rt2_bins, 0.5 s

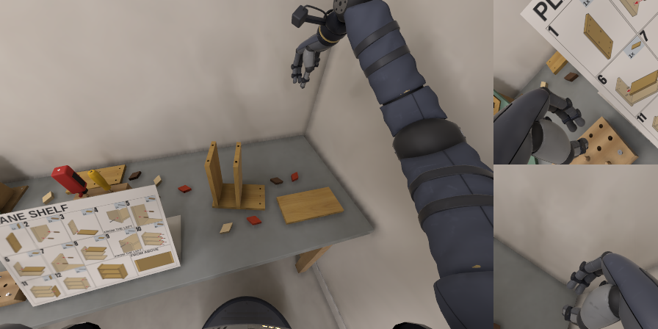R 697 -168 444, 0 0 -100, 97 25 0, 21, tips 15 29 125, 24 64 125, 6 65 126, -10 40 66, -22 39 60. L 234 712 124, 0 0 -100, -100 -3 0, 15, tips 15 -32 125, 24 -62 125, 6 -62 125, -10 -40 66, -22 -39 60. Base. Head 0 47. Camera 130 0 670, 68 0 -73, 0 -100 0

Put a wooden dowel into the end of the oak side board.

0 128 128 128 128 128 128 199 128 128 128 128 128 128 128 128 128 128 128 128 128 128 128 92 125 96 128 128 153 215 128 128 128 128 128 128 128 128 128 128 128 128 128 128 128 128 128 128 128 128
